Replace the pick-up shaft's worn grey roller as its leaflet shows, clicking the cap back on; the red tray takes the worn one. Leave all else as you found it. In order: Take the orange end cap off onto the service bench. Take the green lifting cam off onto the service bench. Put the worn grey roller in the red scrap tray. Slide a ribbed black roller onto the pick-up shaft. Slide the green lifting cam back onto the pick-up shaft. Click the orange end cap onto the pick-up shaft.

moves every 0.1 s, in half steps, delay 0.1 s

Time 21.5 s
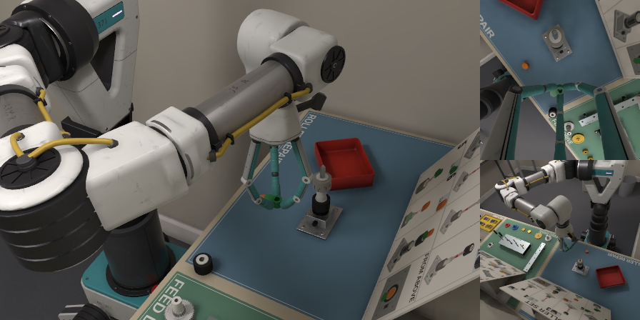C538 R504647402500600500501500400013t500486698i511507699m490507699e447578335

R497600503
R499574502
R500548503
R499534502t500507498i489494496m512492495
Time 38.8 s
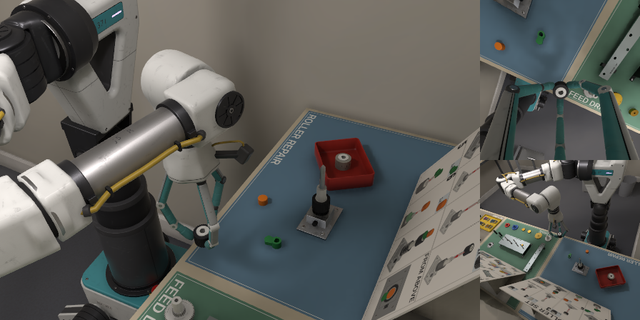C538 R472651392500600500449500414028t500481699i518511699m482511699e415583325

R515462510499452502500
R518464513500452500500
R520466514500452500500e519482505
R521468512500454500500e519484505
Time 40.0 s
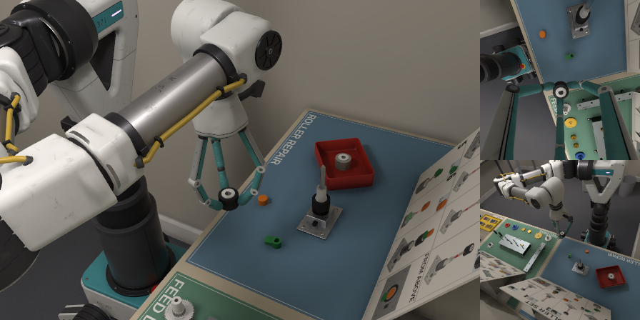C538 R484636398500600500529500404028t500481699i518511699m482511699e431577329

R536480520500452500500
R537480521500452500500e534488515
R539482522500452500500e534488515
R540484523500454497500e532494514
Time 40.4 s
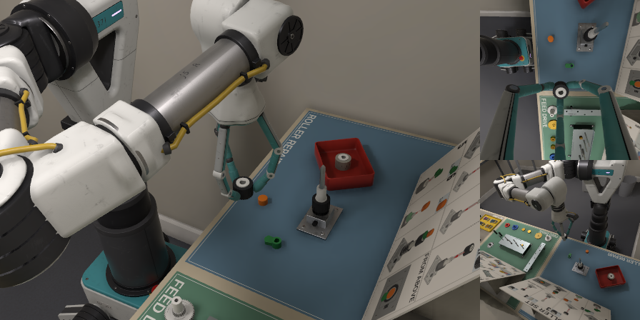C538 R490633401500600500554500416028t500481699i518511699m482511699e437576331

R542486525500454497500t500509498i486490495e537498518
R543488523498454499500
R545488524500452500500
R546490526500452500500
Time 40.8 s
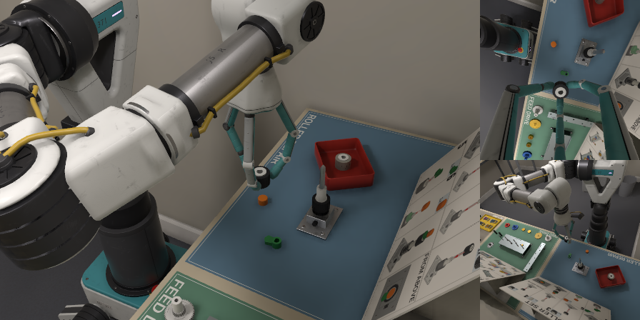C538 R498631404500600500575500434028t500480699i519511699m482510699e444575335

R548492527500452500500
R549494528498454499500
R552496531498454499500
R555498531501454498500
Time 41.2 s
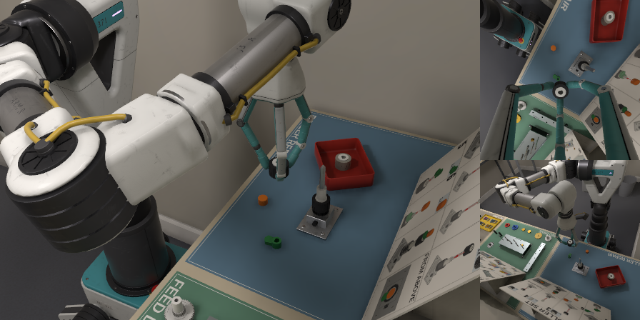C538 R506630408500600500590500457028t500480699i519511699m482510699e452575339

R561498533501454498500
R564500533501454498500
R561502533498454499500
R554504529498452499500
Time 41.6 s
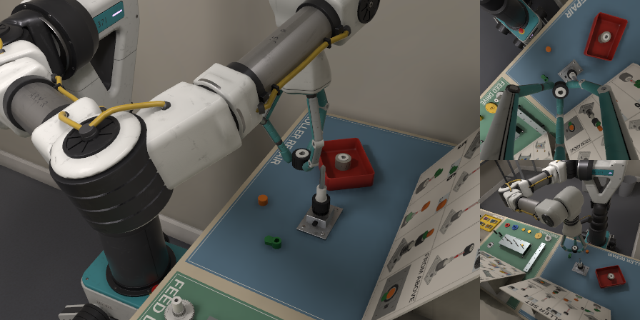C538 R517630413500600501598500483028t500480699i519511699m482510699e461575345

R542506525498452499500
R531508519500454497500
R521510512501458498500
R512510507500462500500
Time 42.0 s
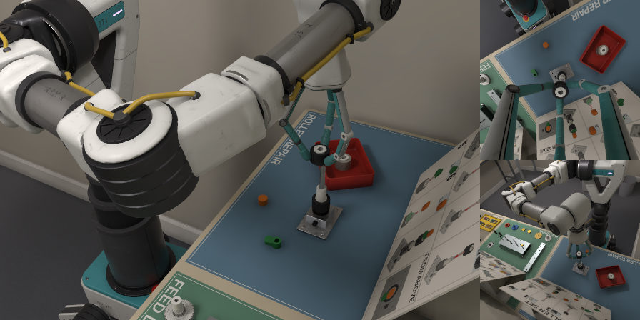C538 R524631417500600500599500510028t500480699i519511699m482510699e467576350

R506508505500474500500
hold
hold
hold
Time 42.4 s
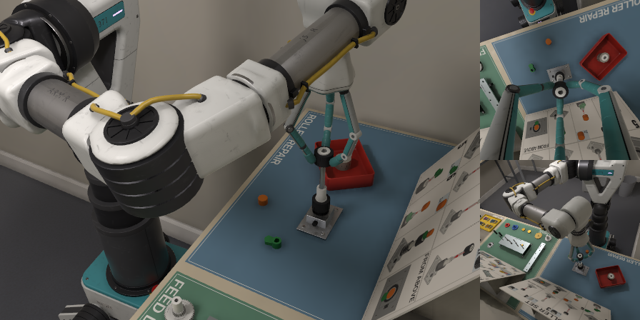C538 R525633418500600501597500524028t500480699i519511699m482510699e468577351

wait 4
R497500503
R497504503
R496508502499500502500
R499512502
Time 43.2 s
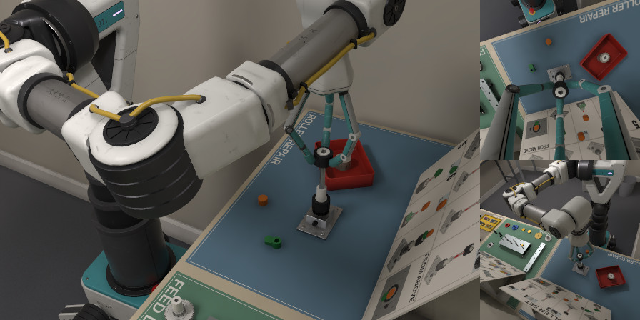C538 R525634418500600500597500524028t500480699i519511699m482510699e468577351

R499512502
R500512503
R499510502
R499512502
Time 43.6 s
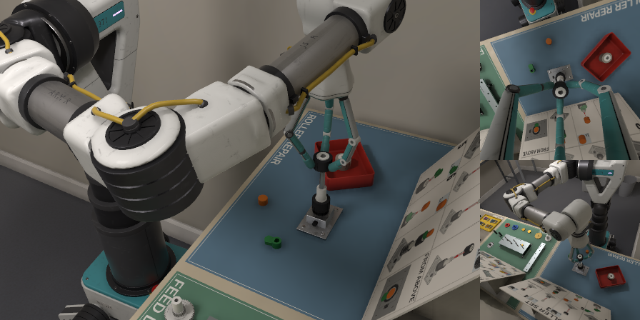C538 R525636417500600500597500524028t500480699i518511699m482510699e468578351

R497512503
R499512504
R499512504
R497512503
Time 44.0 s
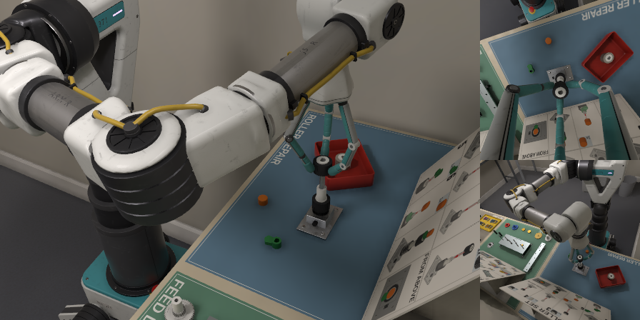C538 R525638417500600500597500524028t500480699i518511699m482510699e468579351

R499512502
R499512502
R499512502
R497512503
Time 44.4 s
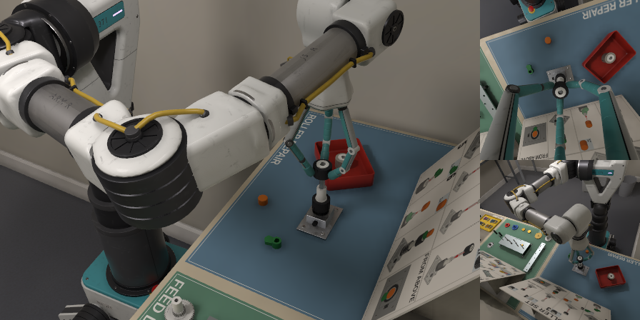C538 R525640417500600500597500524028t500480699i518511699m482510699e468581351

R497512503
R499512504
R500512503
R500512503
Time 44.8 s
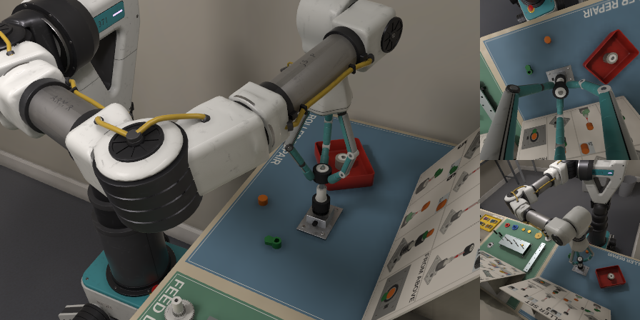C538 R525643417500600500597500524028t500480699i518511699m482511699e468582351

R497510503i485491494m512492496
R497510503
R497510503
R499512502
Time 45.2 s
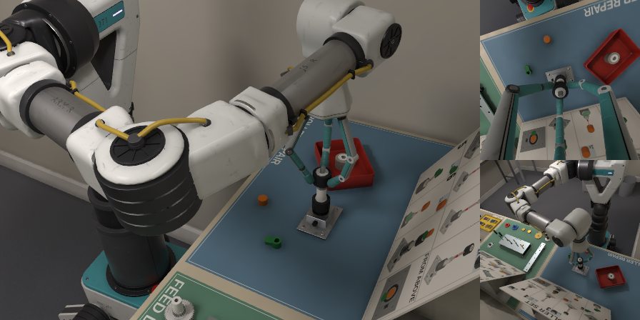C538 R525645417500600500597500524028t500480699i518511699m482510699e467583351

R499512502
R499512502
R499510502
hold
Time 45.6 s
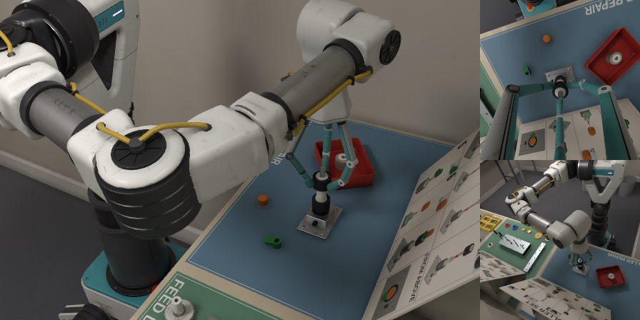C538 R525647417500600500597500524028t500480699i518511699m482510699e467584351

hold
Ri487490495m513494496
hold
hold
Rt500505499i493495498m507497498
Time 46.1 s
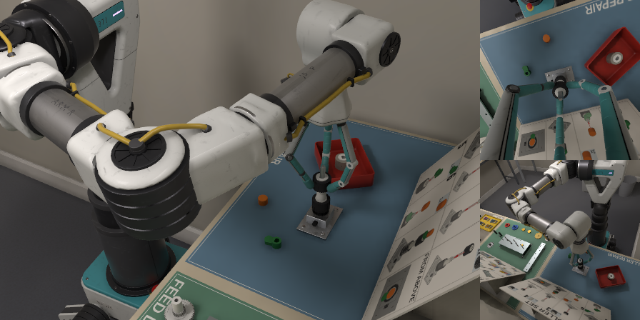C538 R525648417500600500597500524028t500480699i518511699m482510699e467584351

Rt500499500i499500500m500499500
Ri501501500m499500500
Rt500498500i501501500m498500500
Rt500498500i502501500m498501500
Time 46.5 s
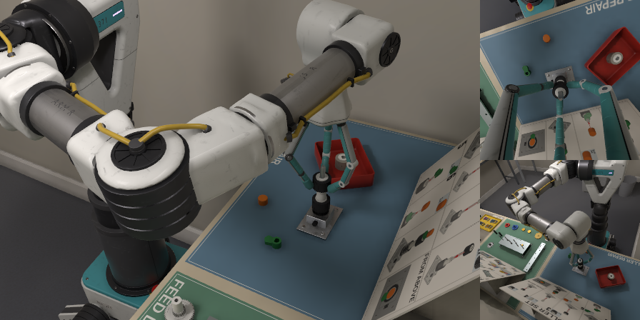C538 R525648417500600500597500524031t500479699i519512699m480511699e467584351

Rt500497500i502501500m498501500
R499498504t500494500i505502500m496503500
Ri503501500
hold
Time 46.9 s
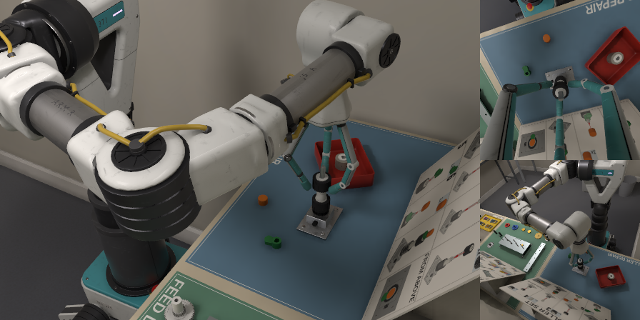C538 R525648417500600500597500524040t500474699i523514699m477513699e467585351

Ri501500500
R499486502t500505500i496498500m504498500
R499468502
R499446502i496498500e500468500
R500430503t500502499i497498499m503498499
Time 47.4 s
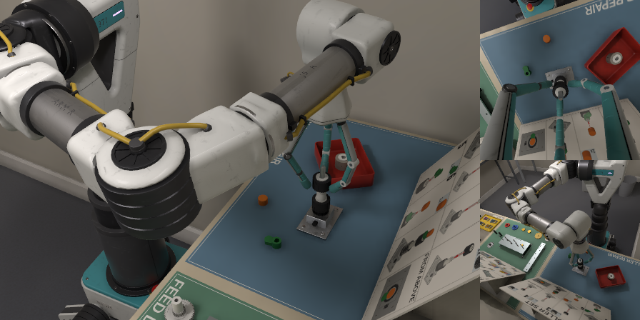C538 R525646417500600500597500524036t500476699i521513699m479512699e467584351

R497432503500508500500t500507499i492495498m509495498
R493444499500522500500t500501500i498499500m502499500
R484462492500534500500t500504499i495497499m505497499
R472476484500544500500t500496501i504502502m495503502
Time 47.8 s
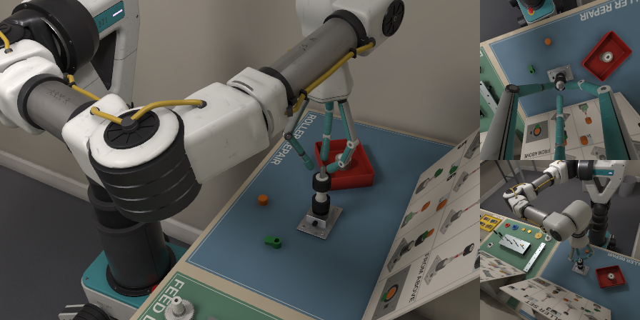C538 R524636417500600500598500520023t500481699i515509698m485508698e467578351

R461486478500546500500i504502501
R458492475500546500500
R460498477499546502500m499501500
R464502478499548502500
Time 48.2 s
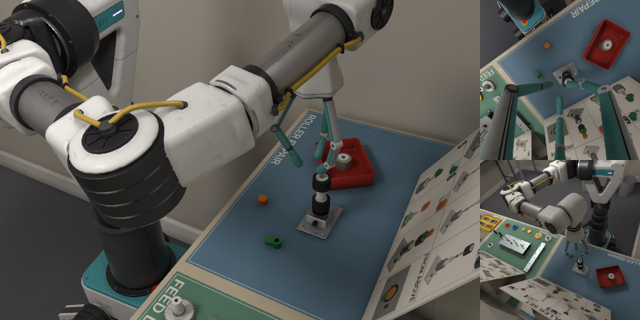C538 R519633414500600500600500495031t500478699i519511699m481511700e463576347

R467506480499548502500
R469510481500548500500
R470512483500548500500
R472516484500548500500
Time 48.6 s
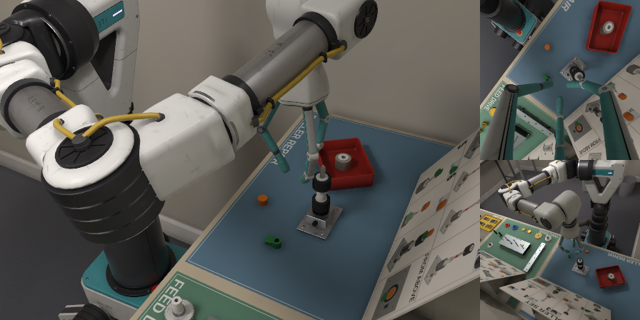C538 R513634410500600500595500467032t500477699i520511699m481511700e458577343

R473518485500548500500
R476522488500548500500
R478526489500548500500
R479530490499548502500
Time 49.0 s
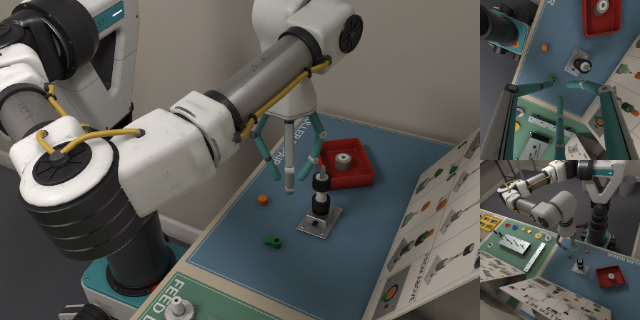C538 R509637407500600500582500442032t500477699i520511699m481511700e453579339

R479532490499548502500e476512485
R482536490499548502500e476512485
R485538493500548500500
R487542494500548500500
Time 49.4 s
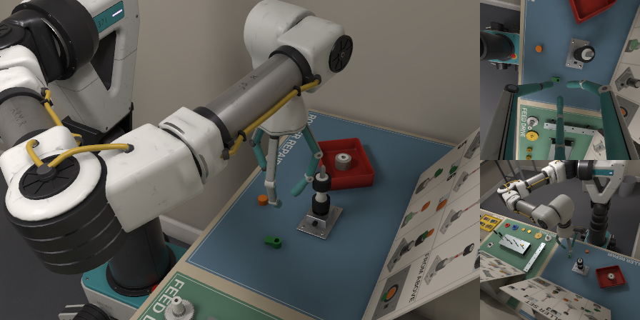C538 R506643404499600500562500422032t500477699i520511699m481511700e450581337

R488546495500548500500
R490550497500548500500
R491552498500548500500
R493554499500548500500
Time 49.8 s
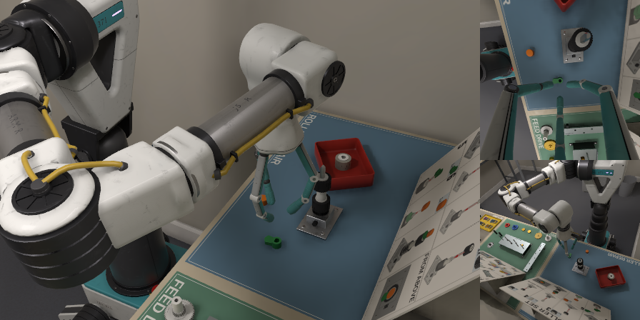C538 R504651403499600500538500407032t500477699i520511699m481511700e447585336

R496554499498544499500
R497550500498538499500
R499538502498528499500
R497522503
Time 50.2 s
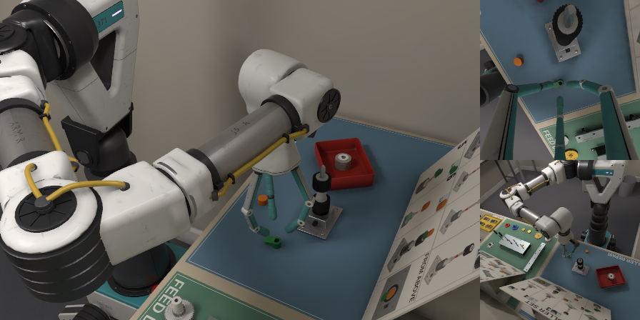C538 R503660402500600500512500401032t500477699i520511699m481511700e446589335

R499508502500506500500
R497500503
hold
hold
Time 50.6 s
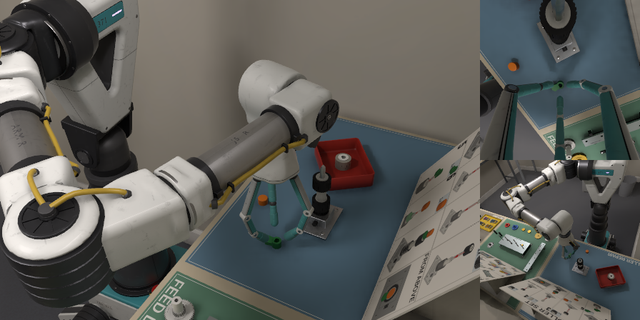C538 R503663403500600500505500400032t500477699i520511699m481511700e445591335

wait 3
R500512503
R500526503
R499538502
R499536502
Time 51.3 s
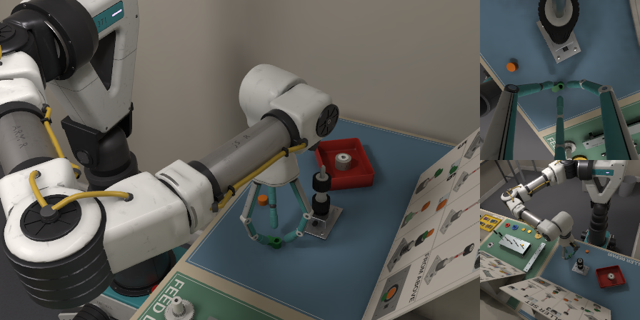C538 R503666403499600500506500400032t500477699i520511699m481511700e446592335

R499524502
hold
hold
Rt500503500i498499500m502499500
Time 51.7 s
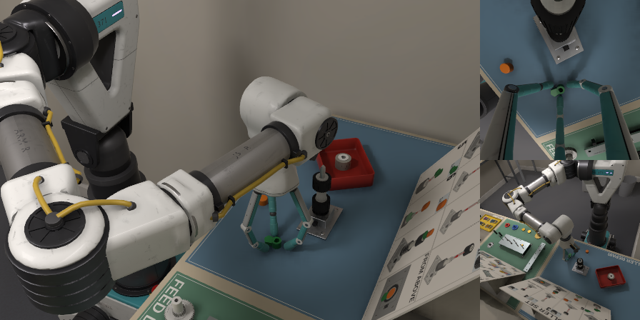C538 R503670403499600500506500400032t500477699i520511699m481511700e445594336

Rt500505500i496498500m504497500
R500498503t500505500
Rt500505500i496497500m504497500
Rt500505500i496497500m504498500
Rt500505500i496497500m504498500
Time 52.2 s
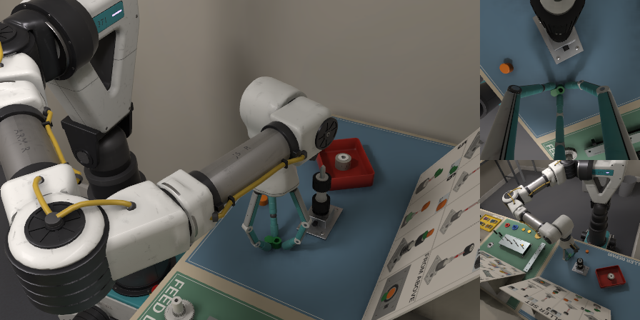C538 R503670403500600500506500400022t500483699i516509699m485508699e445594336

Rt500505500i496498500m505498500
Rt500502499i497498499m504498499
Rt500506497i492495496m508495496
Rt500509496i487493494m512492494
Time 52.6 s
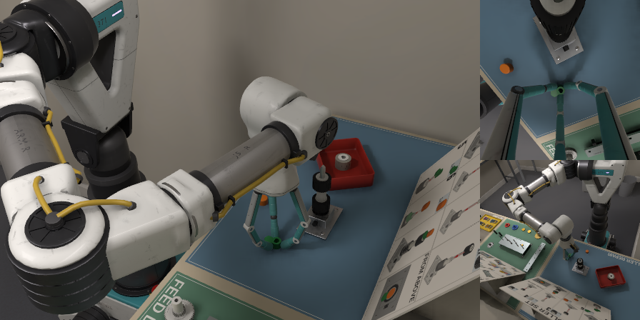C538 R503670403500600500506500400016t500486700i513507700m488508700e445594336

hold
Rt500506498i492496498m509494497
hold
hold
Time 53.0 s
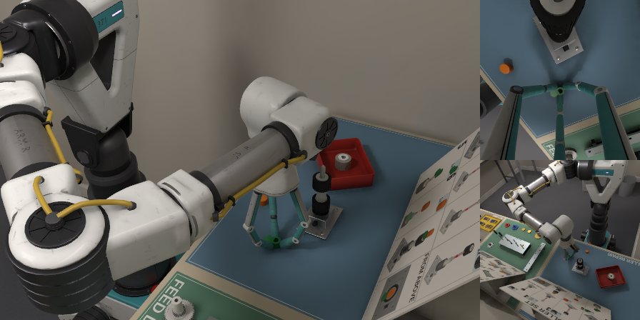C538 R503670403500600500506500400014t500487699i512507699m488507699e445594336

R499480502i492496497
R500460503
R502430504
R502408507e504454498
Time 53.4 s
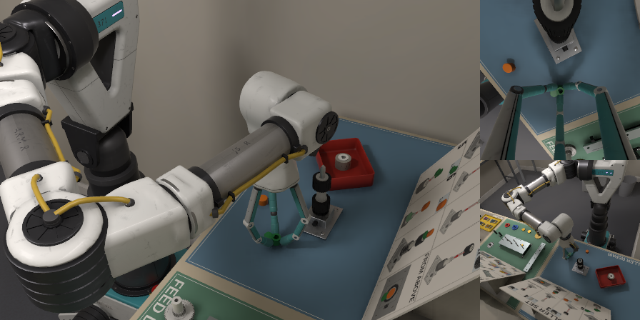C538 R503666402500600500506500400014t500487699i512507699m488507699e445593335

R509388511
R517378514500502500500
R526378522
R540386531
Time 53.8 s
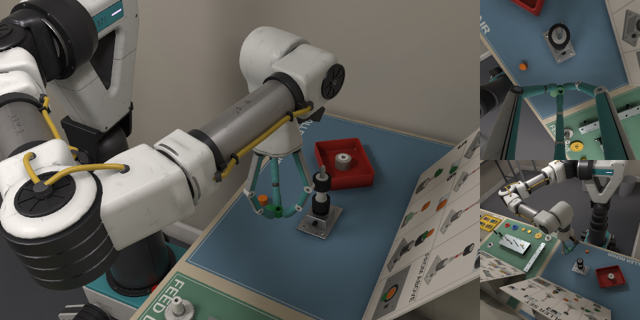C538 R505648404500600500505500400014t500487699i512507699m488507699e448585336

R558402543500502500500
R574422554
R581454560500504500500
R579482558
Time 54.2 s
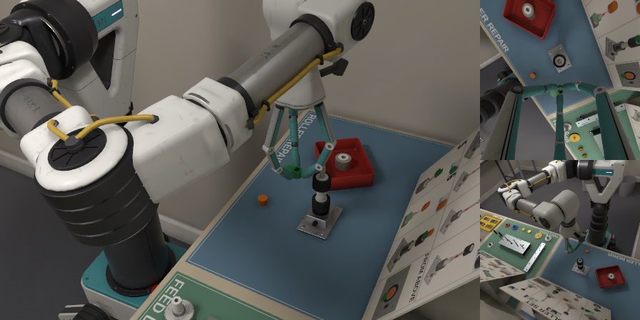C538 R515633411500600501504501400014t500487699i512507699m488507699e457577342

R559506544498502499500
R538516529
R517516514
hold
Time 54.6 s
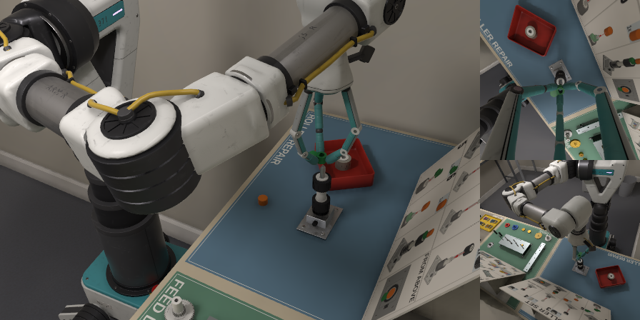C538 R525633418499600500503500400014t500487699i512507699m488507699e467575351

hold
hold
hold
hold
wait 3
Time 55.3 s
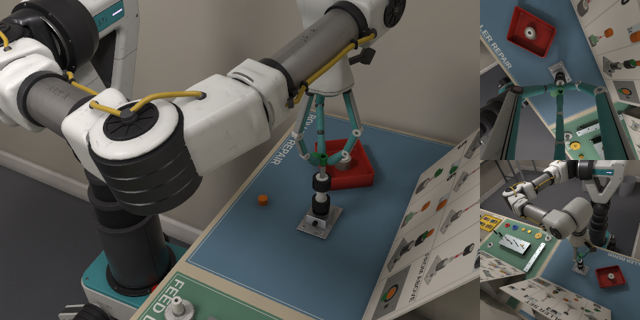C538 R525634418500600500503500400014t500487699i512507699m488507699e468576351

R499502502
R499504502
R499506502
R500506503500498500500
R500508503
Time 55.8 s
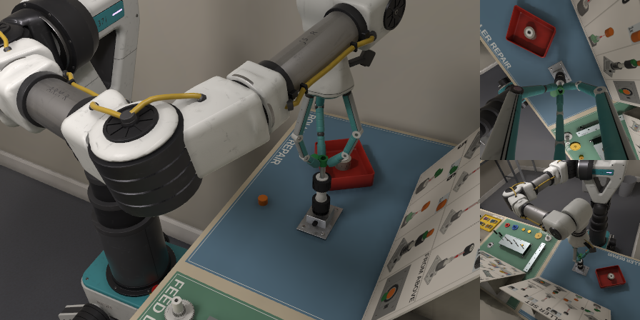C538 R525635418500600500503500400014t500487699i512507699m488507699e468576351

R500510503
R497512503
R497512503m510493496
R497512503
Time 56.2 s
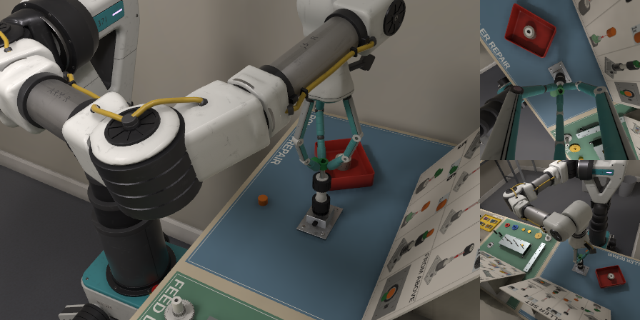C538 R525637418500600500504500400014t500487699i512507699m488507699e468577351

R500512503
R500512503
R500512503
R500512503
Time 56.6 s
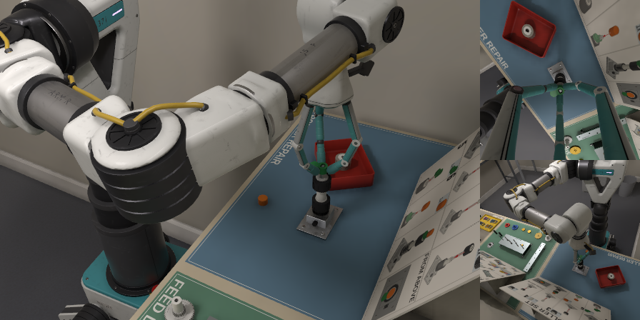C538 R525639418500600500504500400014t500487699i511507699m488506699e468579351

R499512502
R497512503
R497510503
hold
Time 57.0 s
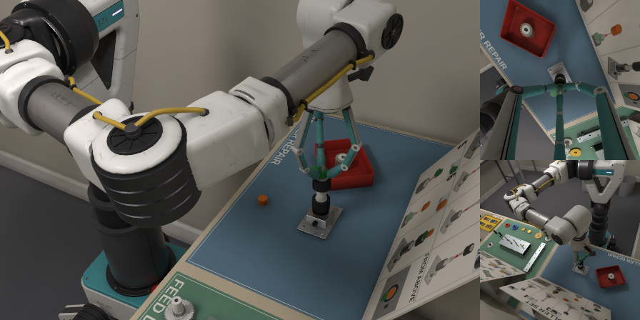C538 R525642418500600500504500400014t500487699i511507699m488506699e468580351

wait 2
Rt500503499i496498498m505497498
Rt500501500i499500500m500500501
Rt500499500i501500500m499500500
Rt500498500i501501500m498501500
Rt500498500i502501500
Rt500497500i502502500m498501500
Ri502501500m498501500
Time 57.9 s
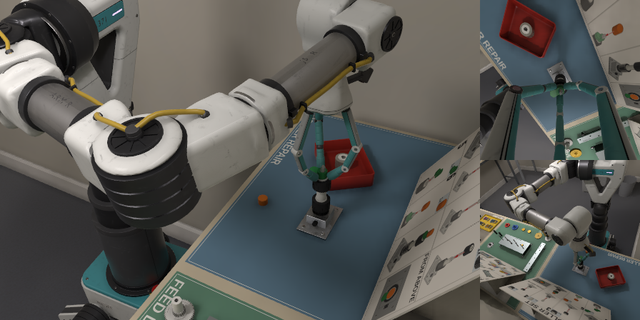C538 R525642418500600500504500400019t500485699i514508699m486508699e468580351

R500498503t500498500i502501500
R500488503t500495500i504502500m496502500
R500470503m497502500
R493452505i503502500m497502500e498472499
R484446510
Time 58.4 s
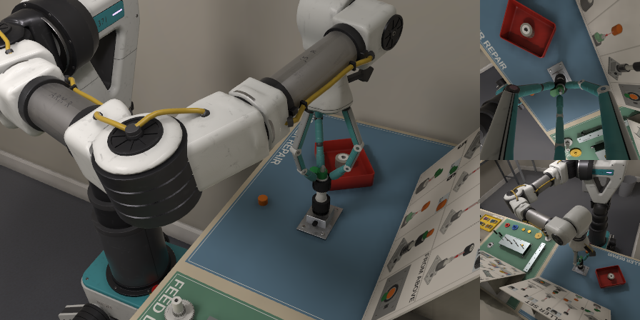C538 R525641418500600500504500400029t500479699i518510699m482510699e468580351

R462454520
R432470537
R406496549
R393526556
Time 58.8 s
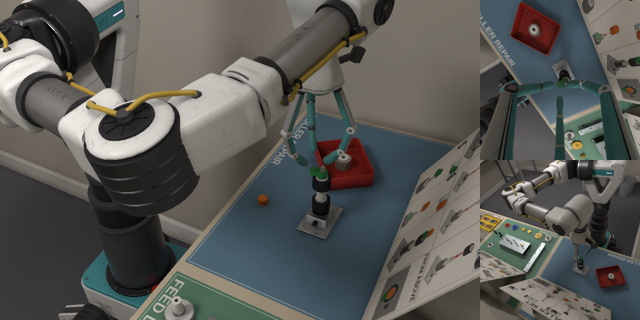C538 R520634420500600500504500400031t500478699i519511699m480511699e467575350

R398560553
R414588543
R439608532
R459616523
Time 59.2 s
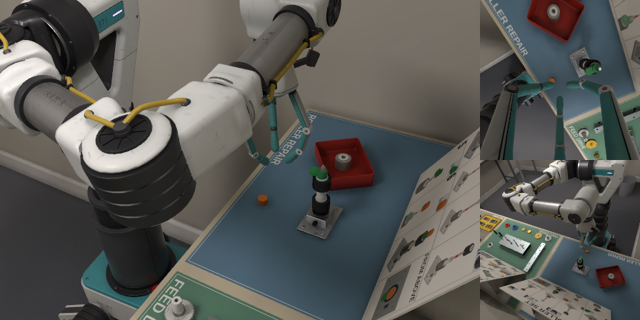C538 R503641429501600500504500400031t500478699i519511699m480511699e466579349

R477606515
R488582508
R495552503e493524496
hold
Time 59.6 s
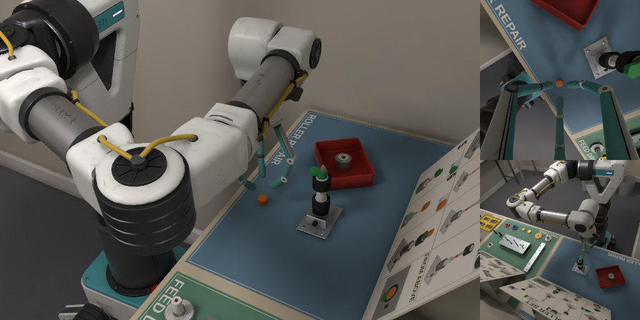C538 R498660431500600500504500400031t500478699i519511699m480511699e466590349

R499508502
hold
hold
hold
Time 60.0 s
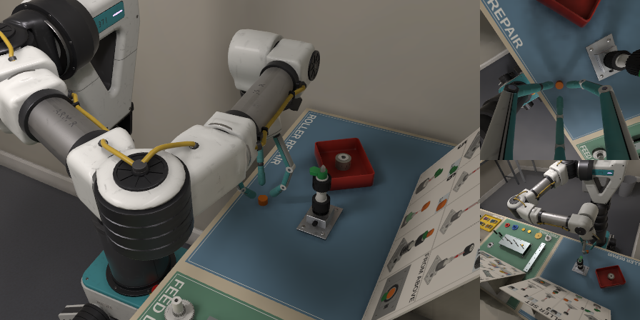C538 R498663431500600500504500400031t500478699i519511699m480511699e465591349

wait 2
R499514504
R498528506
R498538506
R499536504
